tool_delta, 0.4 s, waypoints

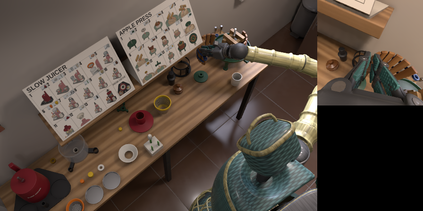R 193 1311 1105, -67 54 51, 60 -1 80, 9. Base. Camera 2323, -5 87 50, 100 5 0

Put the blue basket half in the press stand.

R509665493457501525491 B500500500
